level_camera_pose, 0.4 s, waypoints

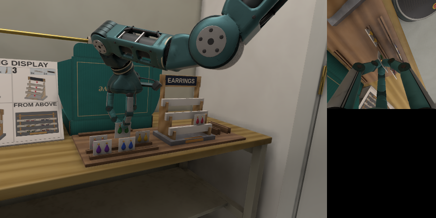R -110 165 610, -3 100 6, -49 3 -87, 1, tips 0 -8 152, 9 5 153, -7 4 153. Base. Camera 254, 1 19 98, 100 -6 0
R472541403497600506451503413001t500500500i500500500m500500500 B500500500

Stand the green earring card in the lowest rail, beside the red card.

R479533406497600505450503413000t500504498i493496496m506497497
